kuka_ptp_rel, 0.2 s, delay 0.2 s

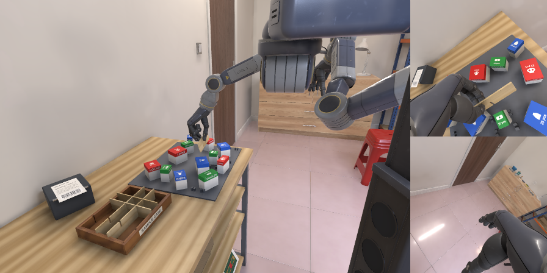R joints -55 64 46 97 -49 -97 -15, 532 -65 1058, 0 0 -100, 100 0 0, 96, tips 15 -12 123, 21 106 124, 4 106 125, -13 107 122, -28 104 102. L joints -20 99 114 98 -99 -41 4, 429 426 904, -6 -20 -98, -20 -96 21, 0, tips 15 -40 124, 24 -54 125, 6 -54 125, -10 -42 57, -22 -41 51. Torso joints 582. Base. Camera -450 377 1259, 93 4 -37, 2 -100 -5

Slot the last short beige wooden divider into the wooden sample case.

R: PTP_REL {A1 0.08, A2 0.33, A3 -0.22, A4 -0.10, A5 -0.23, A6 -0.23, A7 -0.05}
L: PTP_REL {A1 5.10, A2 -1.19, A3 -1.30, A4 1.96, A5 -1.58, A6 -0.86, A7 3.97}
L: GRIP(0.3)
SET_torso({t1 -2.2})
